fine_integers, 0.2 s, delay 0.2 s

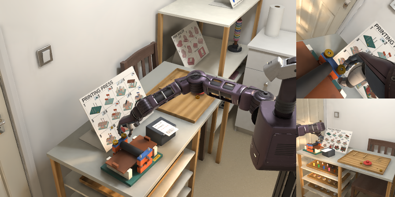R 653 -265 117, 0 1 -100, 94 -34 0, 29, tips 13 20 105, 21 63 106, 6 60 106, -8 34 56, -18 33 50. Base. Camera 476 991 1153, 5 -83 -55, -100 -6 0
65281,-26476,11678,-25669,-18021,-82,2869,1287,2025,10475,2110,6273,10616,562,6035,10567,-848,3411,5560,-1768,3302,5017,0,0,0

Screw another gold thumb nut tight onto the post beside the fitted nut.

66587,-23932,11686,-25274,-18581,-51,2426,1283,2072,10461,2018,5727,10571,562,5735,10467,-850,3409,5561,-1741,3305,5029,-21,-11,-13
